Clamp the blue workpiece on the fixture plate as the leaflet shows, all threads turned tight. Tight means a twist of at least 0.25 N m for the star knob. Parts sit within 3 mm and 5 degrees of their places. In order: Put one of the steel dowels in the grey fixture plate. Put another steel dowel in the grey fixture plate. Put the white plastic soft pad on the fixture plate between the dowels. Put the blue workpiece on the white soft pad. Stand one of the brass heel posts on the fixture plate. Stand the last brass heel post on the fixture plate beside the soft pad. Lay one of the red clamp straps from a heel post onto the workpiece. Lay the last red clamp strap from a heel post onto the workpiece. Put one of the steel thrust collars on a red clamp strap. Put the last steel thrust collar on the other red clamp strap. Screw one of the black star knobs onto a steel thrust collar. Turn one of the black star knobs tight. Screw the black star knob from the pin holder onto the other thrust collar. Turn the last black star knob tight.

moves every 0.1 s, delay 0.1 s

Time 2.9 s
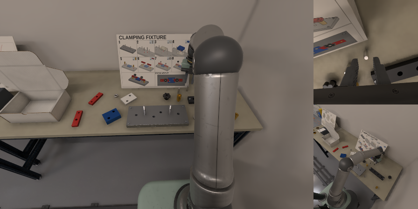C548 R544618398500600500597500477027e530535312

R501523500
R500522500
R500517500
R500509500
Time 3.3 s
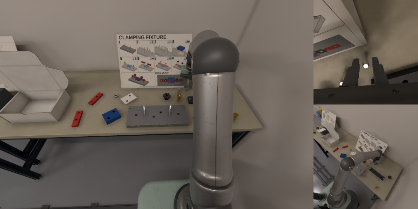C548 R545628397500600500597500477023e530537314

hold
hold
R500500500500500500476
hold
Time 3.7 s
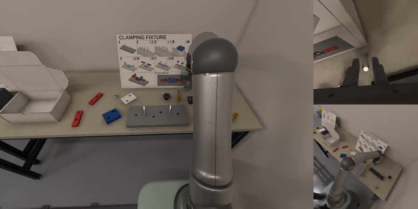C548 R545629397500600500597500477023e530537315

hold
hold
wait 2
R500492500
R499482499
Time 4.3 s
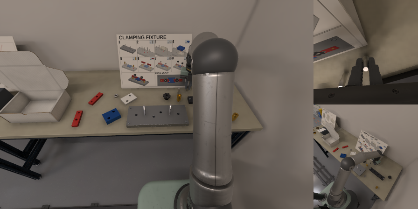C548 R545629397500600500597500477010e530537315

R493470492
R486464484
R476469473
R468480465
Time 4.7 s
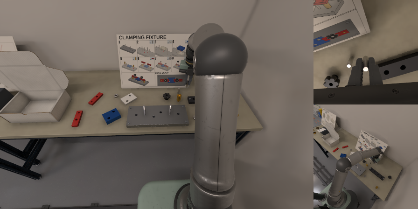C548 R540616392500600500597500477010e529532308

R465489461
R465494460
R464497460
R463498460
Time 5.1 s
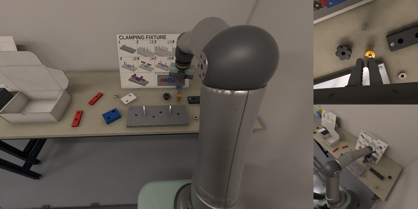C548 R525612375500600500597500477010e527524291

R464499460
R465502461
R468511464
R473519471
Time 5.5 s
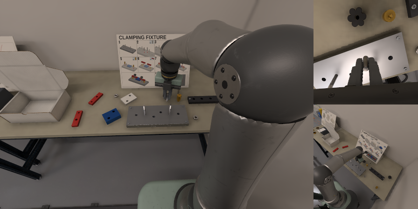C548 R511612360500600500597500477010e527520277

R484521483
R494518493
R499511499
hold
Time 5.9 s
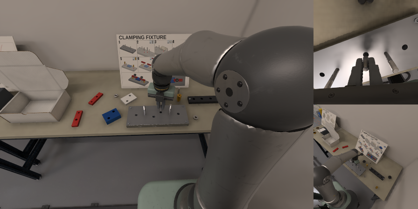C548 R503621351500600500597500477010e527519275

hold
hold
R500503500
R501507500
R500510500
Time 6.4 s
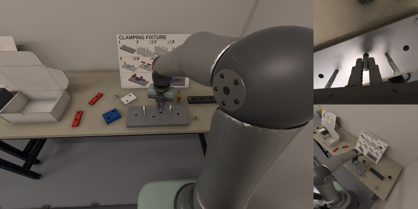C548 R503622351500600500597500477010e526519275

R500511500
R500511500
R500510500
hold
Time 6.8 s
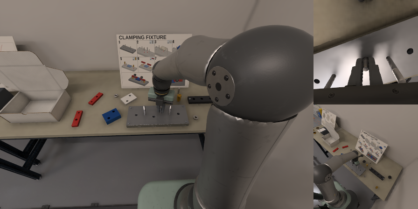C548 R503627351500600500597500477010e525520278

R500501500
hold
hold
R500501500500500500513
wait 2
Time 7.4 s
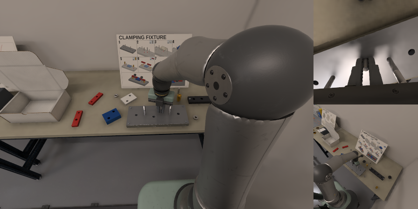C548 R503628351500600500597500477019e525520278

hold
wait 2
R500492500
R500484500
R501472502
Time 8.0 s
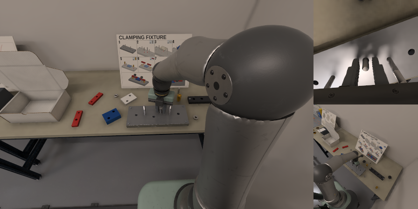C548 R503626351500600500597500477023e525520277

R504463506
R511462516
R518469526500500500505
R523484535
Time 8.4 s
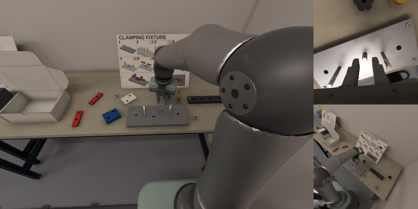C548 R505614353500600500597500477023e528519274

R526496539500500499504
R527504541
R528508540500500500504e492512535
R527511540
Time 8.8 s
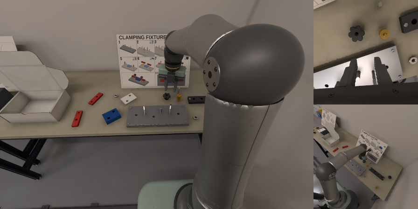C548 R517608371500600500597500478031e526522285

R525512539
R523512534
R518513527
R511514515
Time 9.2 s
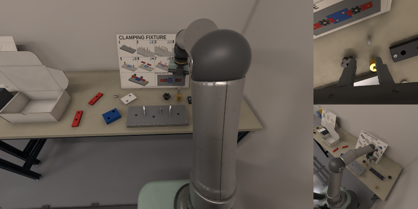C548 R527612386500600499597500477035e524529301

R504512505
R500506501
hold
hold
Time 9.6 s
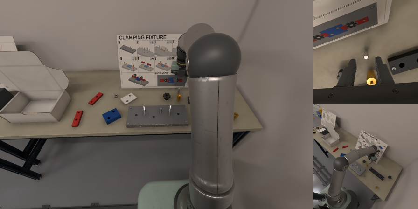C548 R531618392500600500597500478035e525532306

R500500499
R500501499500500500492
R500505500
R500511500500500500494
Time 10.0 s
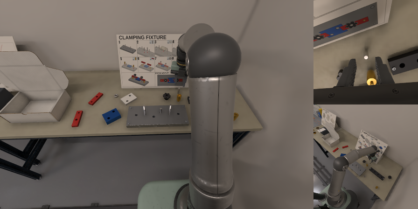C548 R531618392500600500597500478035e525531306

R500519500
R500524500
R500521500
R500514499
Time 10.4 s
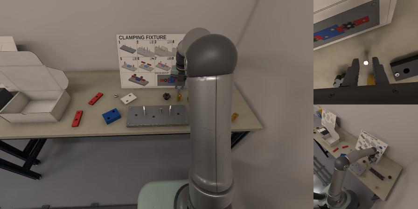C548 R531624392500600500597500477024e524533308

R500506499
R500502500
hold
R500500500500500500476
